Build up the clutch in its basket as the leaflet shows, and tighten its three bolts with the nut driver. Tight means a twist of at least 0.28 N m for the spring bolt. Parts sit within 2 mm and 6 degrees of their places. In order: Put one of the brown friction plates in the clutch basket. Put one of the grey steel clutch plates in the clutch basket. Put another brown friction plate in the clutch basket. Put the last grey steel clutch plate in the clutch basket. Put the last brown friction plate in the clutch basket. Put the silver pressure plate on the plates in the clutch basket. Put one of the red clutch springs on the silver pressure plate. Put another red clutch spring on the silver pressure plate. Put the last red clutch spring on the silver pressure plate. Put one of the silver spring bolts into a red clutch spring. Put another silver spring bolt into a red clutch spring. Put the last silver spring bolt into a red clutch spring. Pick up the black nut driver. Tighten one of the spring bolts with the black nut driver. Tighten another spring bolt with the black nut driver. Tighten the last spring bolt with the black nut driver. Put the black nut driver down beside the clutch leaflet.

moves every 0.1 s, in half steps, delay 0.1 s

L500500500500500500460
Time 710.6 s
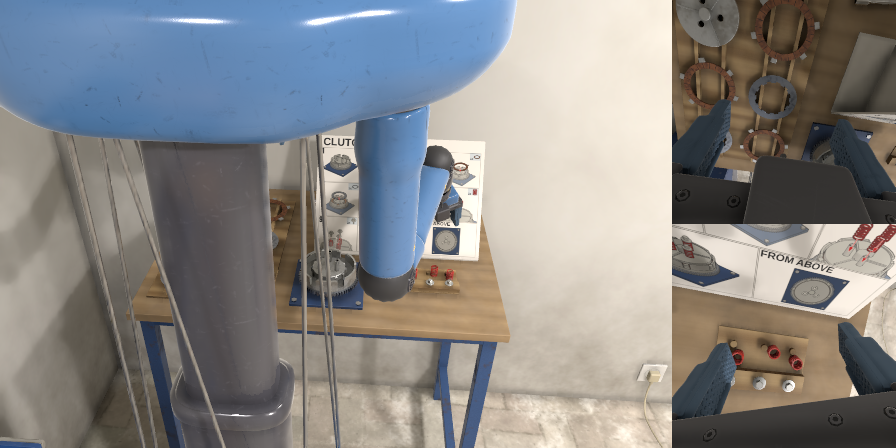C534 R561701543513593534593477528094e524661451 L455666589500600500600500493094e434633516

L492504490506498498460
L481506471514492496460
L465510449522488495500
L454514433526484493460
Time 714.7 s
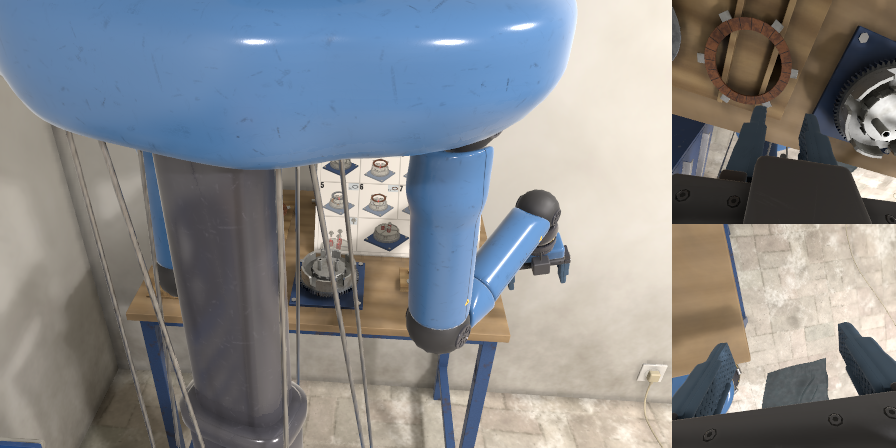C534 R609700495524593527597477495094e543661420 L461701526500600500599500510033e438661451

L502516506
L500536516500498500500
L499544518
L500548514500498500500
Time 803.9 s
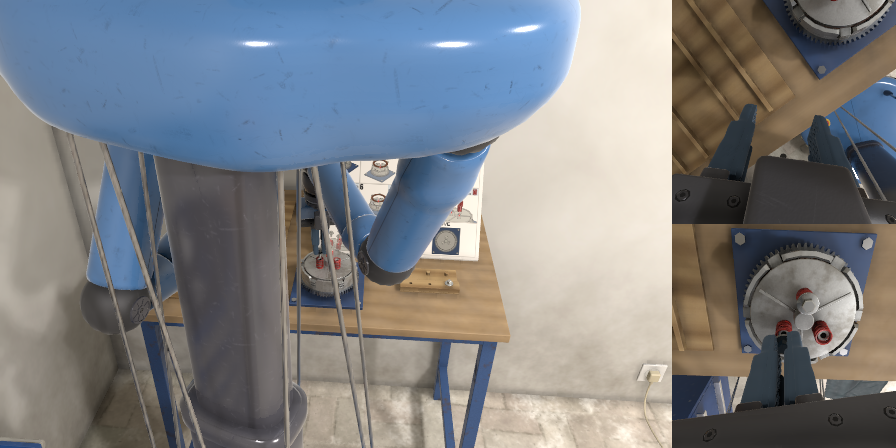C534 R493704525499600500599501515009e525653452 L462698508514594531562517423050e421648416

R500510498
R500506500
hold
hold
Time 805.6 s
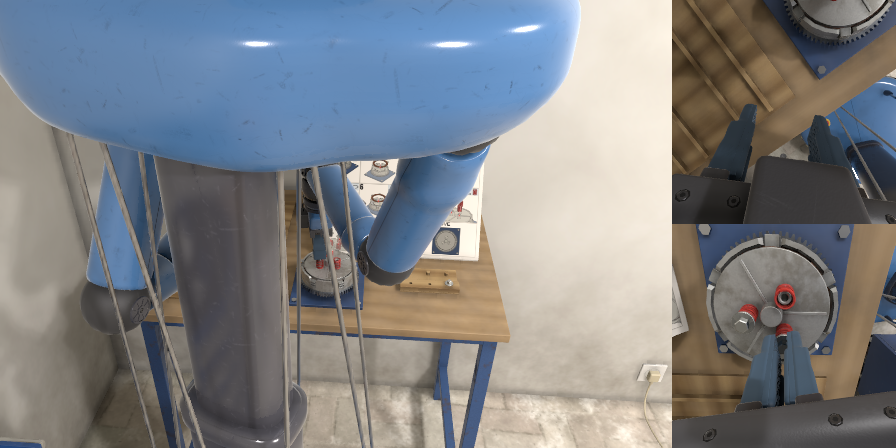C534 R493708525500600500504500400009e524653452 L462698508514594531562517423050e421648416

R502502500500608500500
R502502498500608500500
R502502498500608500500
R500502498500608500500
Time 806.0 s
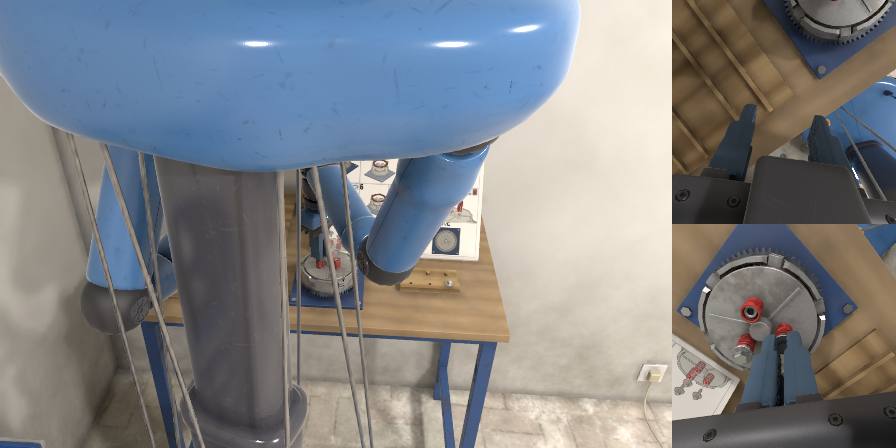C534 R493708525500600500429500429009e524653452 L462698508514594531562516423050e421648416

R500502498500610500500
R500502498500608500500
R500502498500608500500
R500502498500608500500
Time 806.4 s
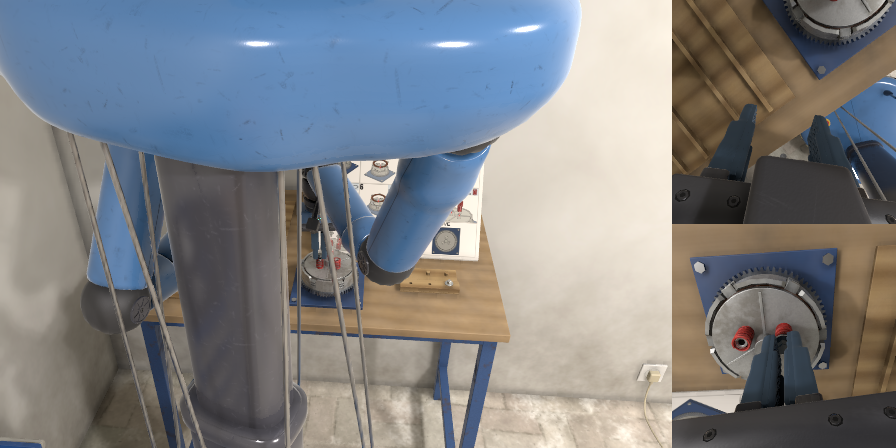C534 R493708525500600500400500504009e524653452 L462698508513594531562517423050e421648416

R500502498500608500500
R500502498500610500500
R500502498500608500500
R498502498500608500500
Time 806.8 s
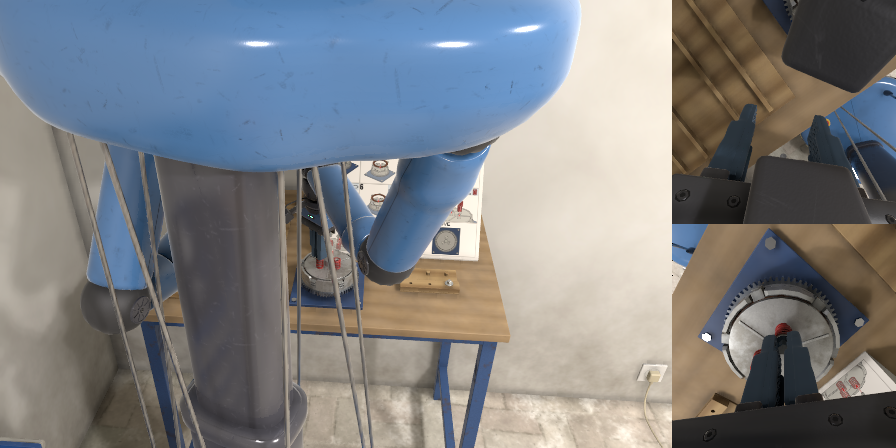C534 R494708525500600500436500577009e524653452 L462698508513594531562517423050e421648416

R498502498500608500500
R498502498502608500500
R498502498502608500500
R498502498500608500500
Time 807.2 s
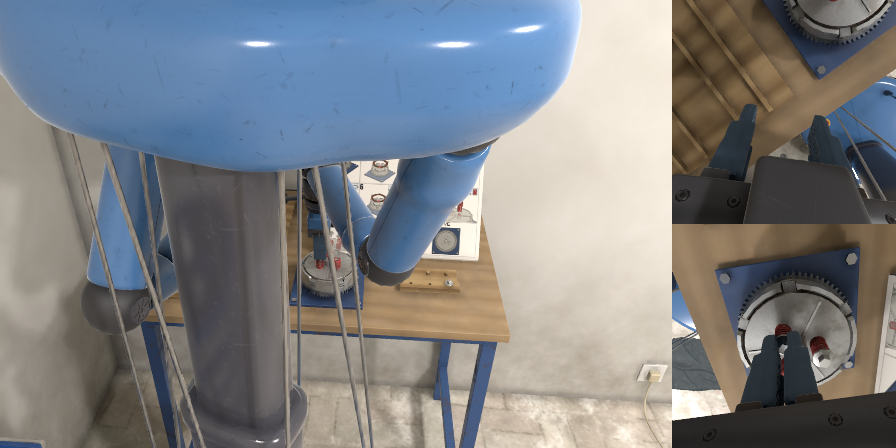C534 R494708525500600500513500599009e524653452 L462698508513594531562517423050e421648416

R498502498500608500500
R498502500500602500510
R498502500500562500508
R498502500500522500500
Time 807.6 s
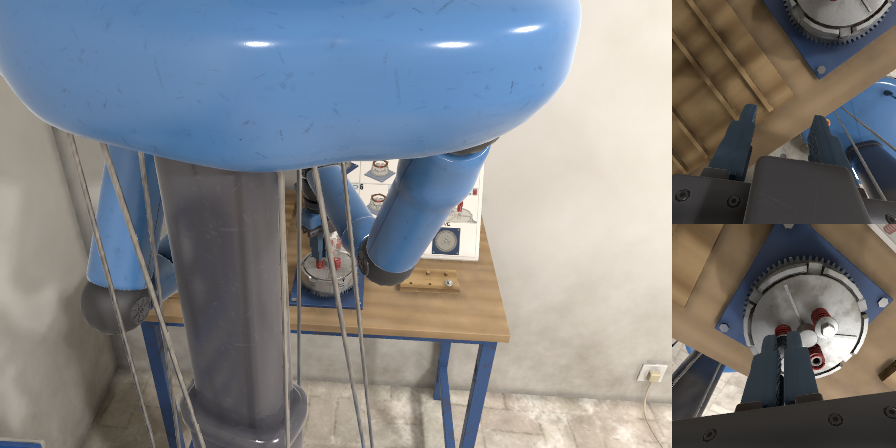C534 R494708525500600500578500563011e524653452 L462698507513594531562517423050e421648416

hold
hold
hold
hold
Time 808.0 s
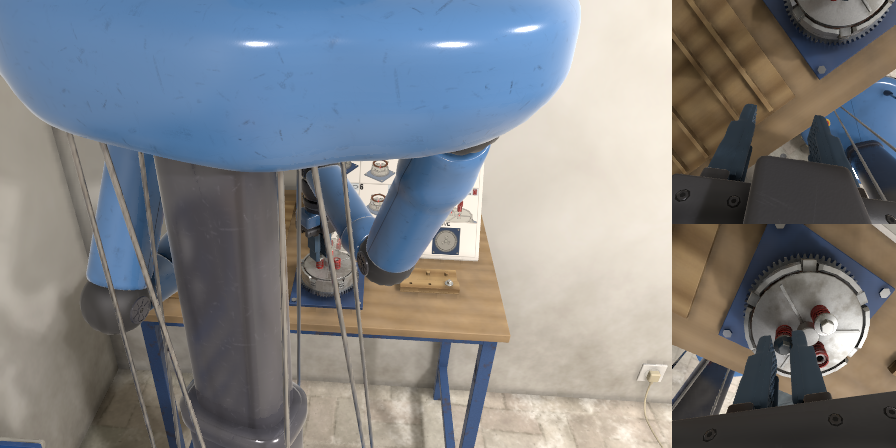C534 R493708525500600500580500560017e524653452 L462698508513594531562517423050e421648416

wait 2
R500488500
R504476500502496500500
R524464503510478502500
R546460503518458503505
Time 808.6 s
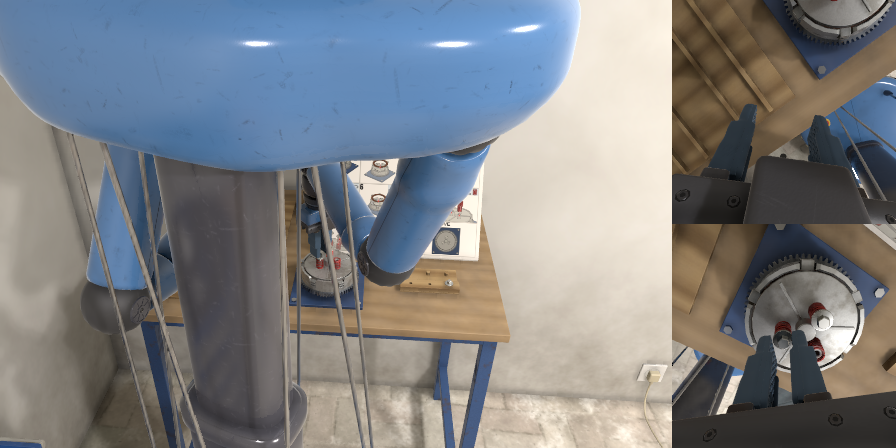C534 R494704525500600501578499563017e524653451 L462698508514594531562516423050e421648416

R568472502524438499500
R584488502528424493500
R590500505526420489500
R590504505522420485500
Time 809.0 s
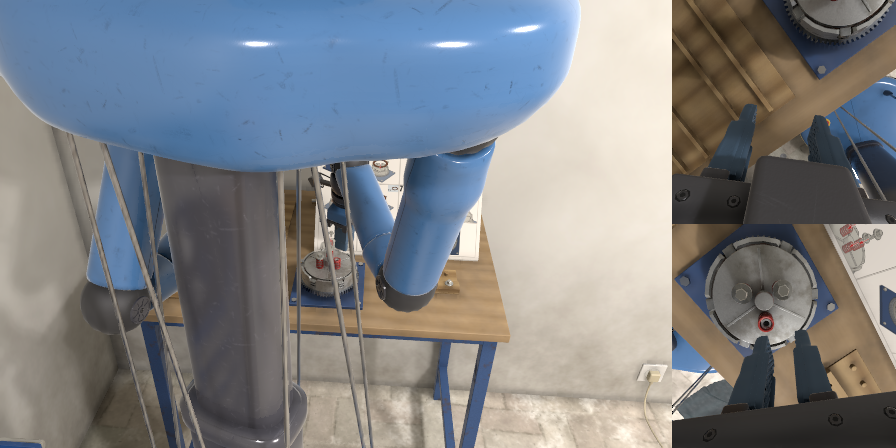C534 R510699526497598520539483591022e532657441 L462698508514594531562517423050e421648416

R588504503519422479500
R586506500513422474500
R586510498507422472500
R588512497501424472500
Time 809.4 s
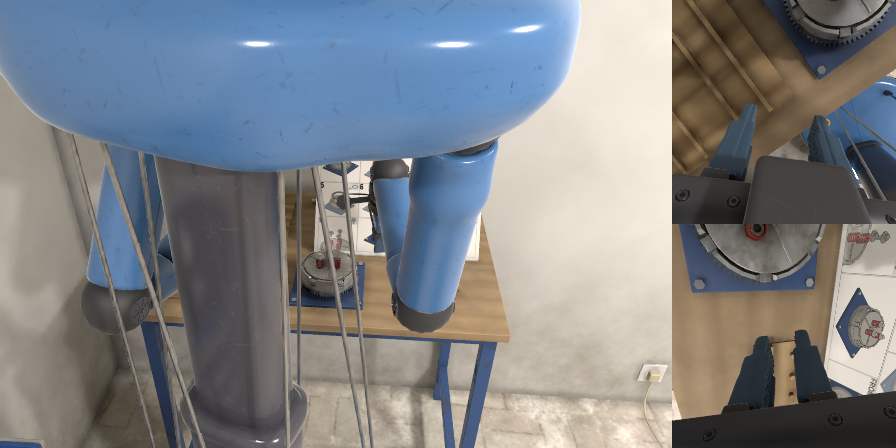C534 R529700526497595530478471593022e538660431 L462698508514594531562516423050e421648416

R588514495495424474500
R588518495489422476500
R586522494483422477500
R586526492477420481500
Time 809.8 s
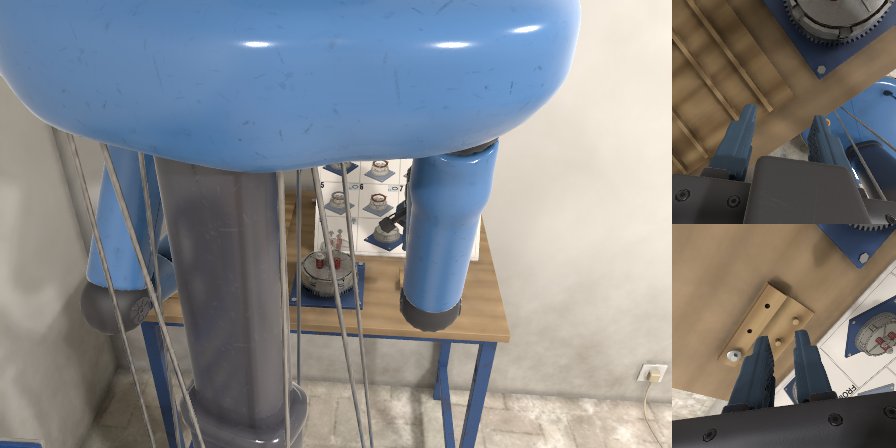C534 R549704525499597523425484565022e541660432 L462698507514594531562517423050e421648416

R586534490472420487500
R580542490472424491500
R558542494480446495500
R532536495488468498500
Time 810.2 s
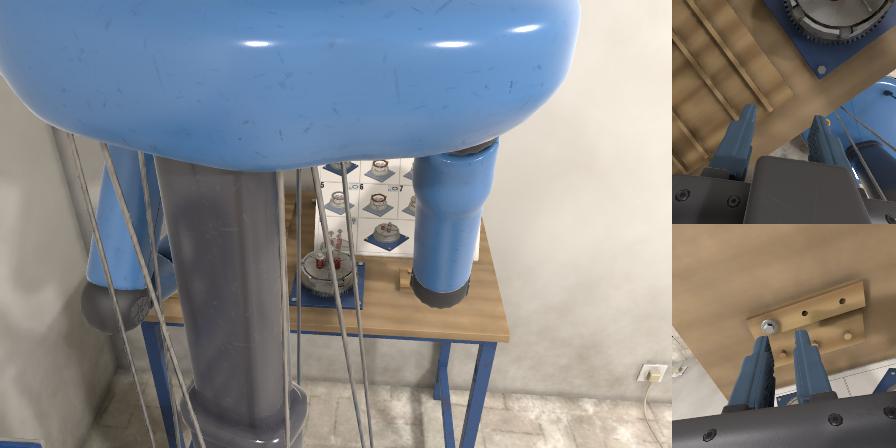C534 R567713523499600504401499515022e546657442 L462698508514594531562517423050e421648416

R512522496494486498500
hold
hold
hold
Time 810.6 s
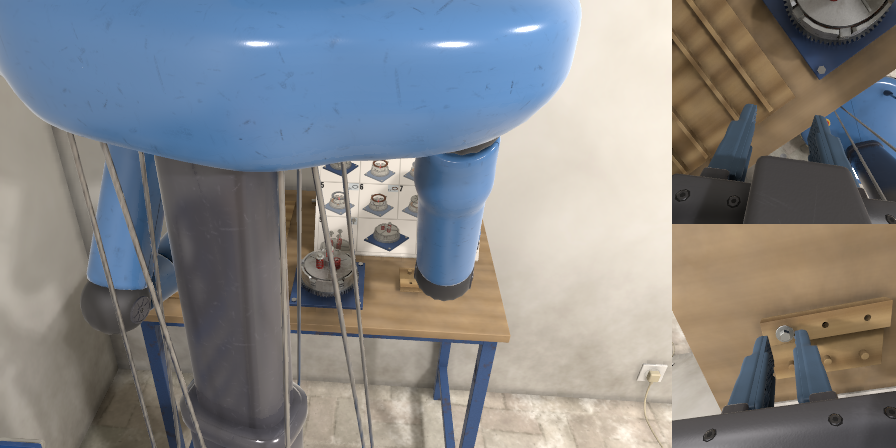C534 R570717522500600500400500506022e548656446 L462698508513594531562517423050e421648416

R500516504
R502534508500502500500
R502540506
R500534504
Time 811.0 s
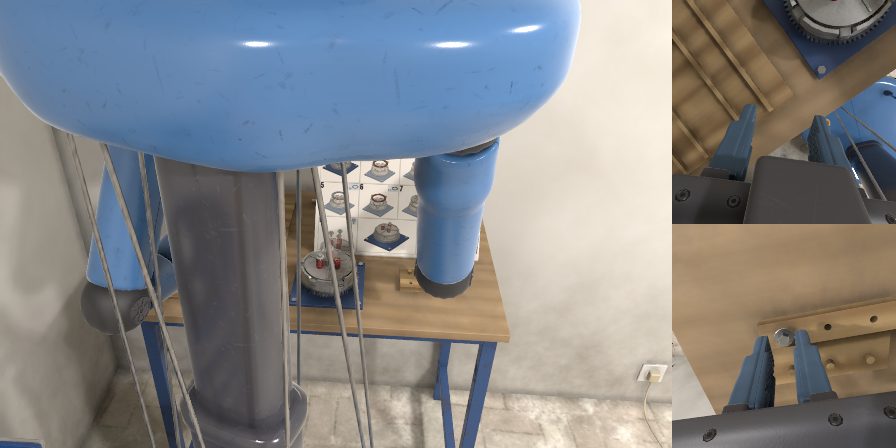C534 R570721523500600500400500507022e548655447 L462698508513594531562517423050e421648416

R498520502
hold
hold
R500498498500500500478
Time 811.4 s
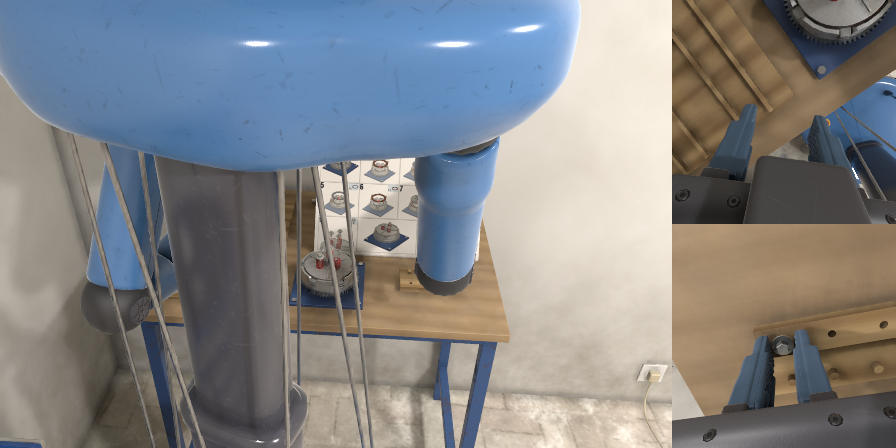C534 R570725524500600500400500507022e548655448 L462698508514594531562517423050e421648416

hold
R502500500
hold
hold
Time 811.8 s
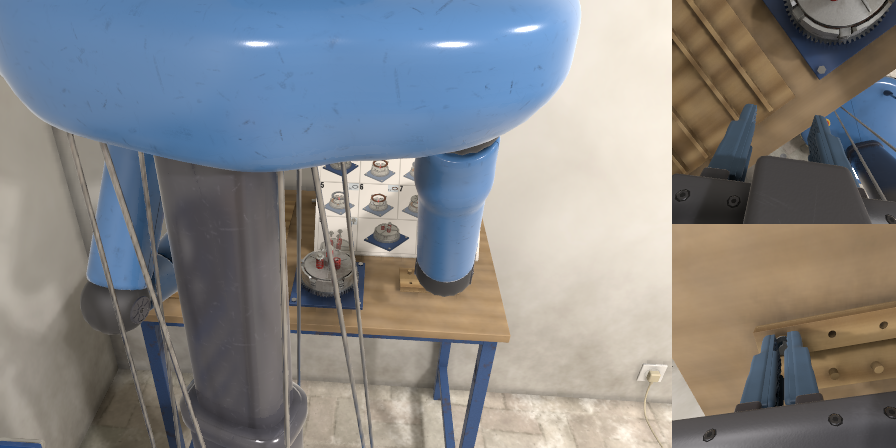C534 R570725524500600500400500507009e548655448 L462698508513594531562517423050e421648416

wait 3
R500488500
R500474500
R500468500
R496466500502496500500
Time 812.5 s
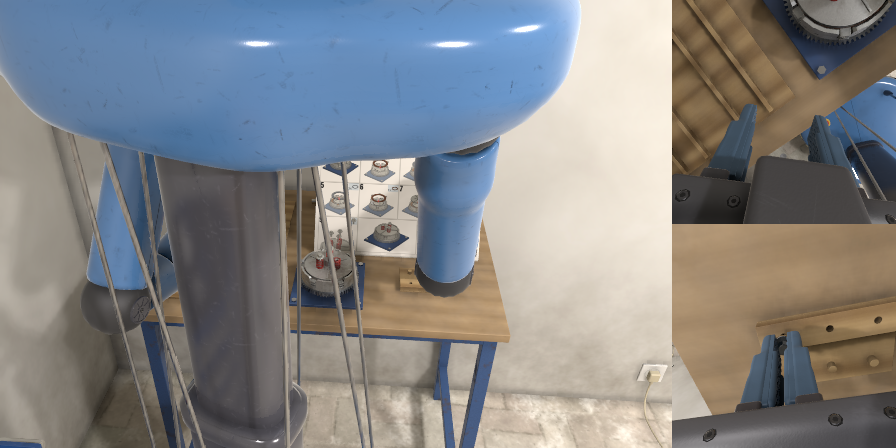C534 R570721524500600500400500507009e548655448 L462698508513594531562517423050e421648416

R478452501510470498500
R458440505518440495500
R440446506522416491500
R430458506522402487500
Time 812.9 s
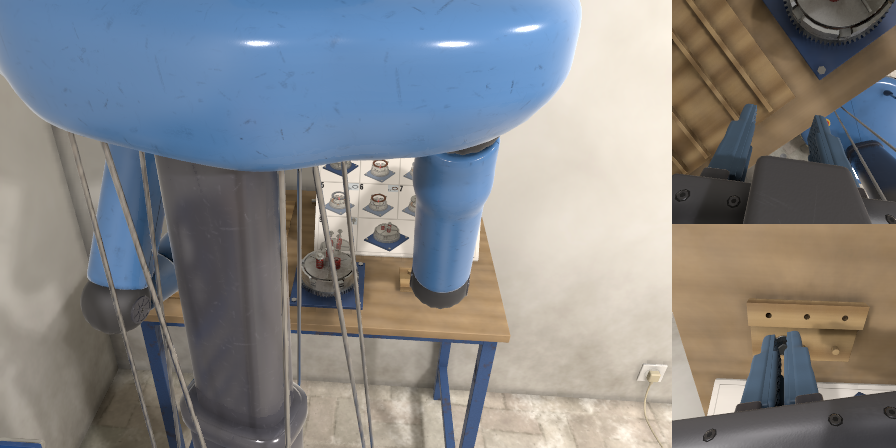C534 R564710525501600510403504476009e546657442 L462698508513594531562517423050e421648416

R426468506523396483500
R426474506521396479500
R424478506515396476500
R424482504509396474500
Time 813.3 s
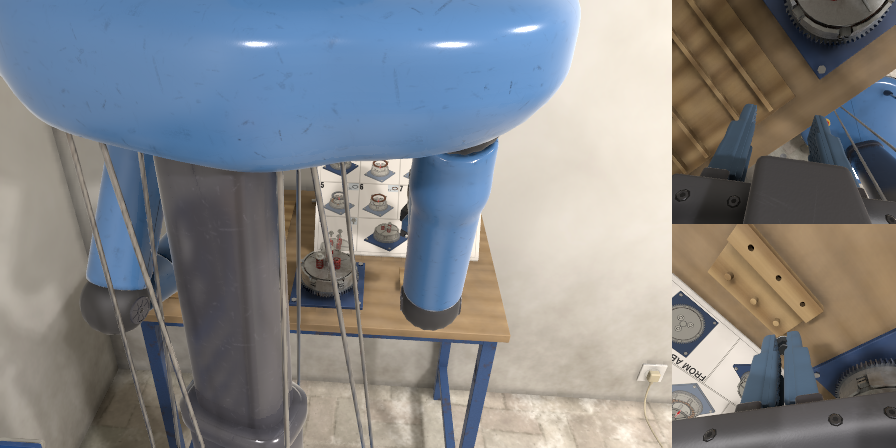C534 R547704526501596527450524417009e541660432 L462698508513594531562517423050e421648416

R424488502505396474500
R424490500501396474500
R422492500495396474500
R424494498491396474500
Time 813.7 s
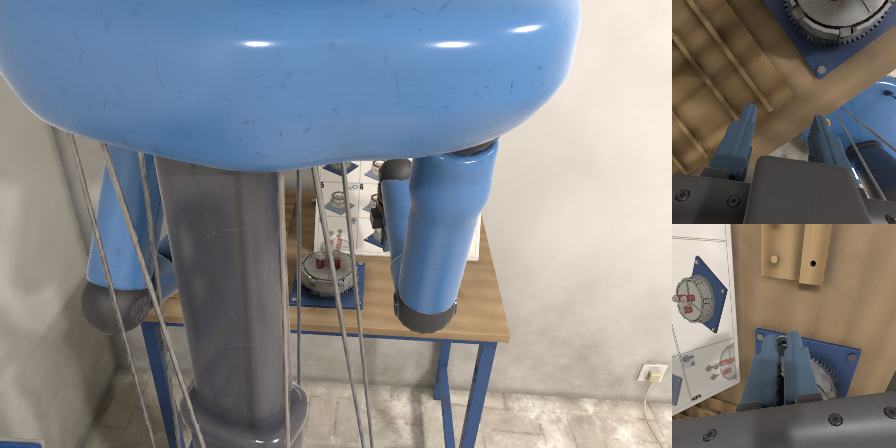C534 R530701526498596529530528409009e538660431 L462698508513594531562517423050e421648416

R426496496485396476500
R426496496481396477500
R428500494477396481500
R432504492476402487500
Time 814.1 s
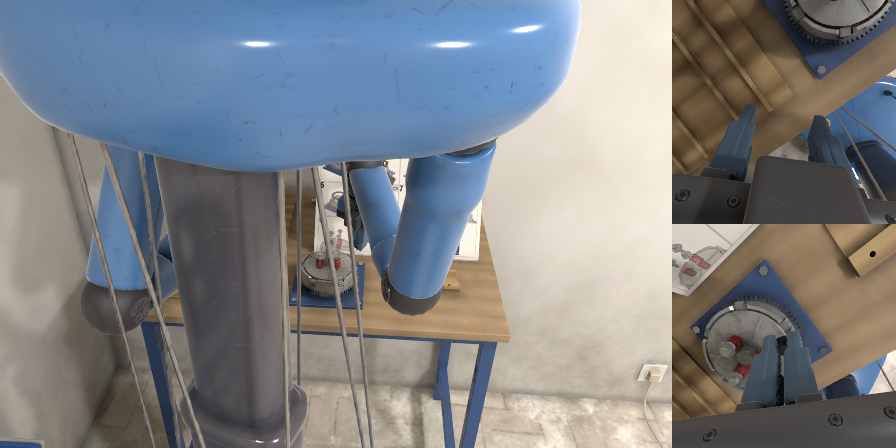C534 R513700525499599515590508457009e534658439 L462698508513594531562517423050e421648416

R448512494480424493500
R466518497484448496500
R484514498492474498500
R496504498
